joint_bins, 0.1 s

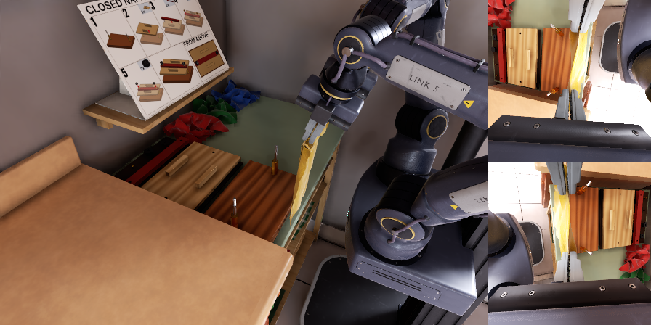R joints -43 21 32 90 -31 79 -13, 285 108 310, 29 15 -95, 96 1 29, 2. L joints -13 -24 5 110 -13 81 -76, 290 221 311, 29 -15 -95, -96 0 -29, 3. Torso joints 438. Base. Camera 161 797 680, 35 -71 -61, -89 -45 1

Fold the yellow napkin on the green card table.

128 128 128 128 128 128 128 4 128 128 128 128 128 128 128 3 128 128 128 128
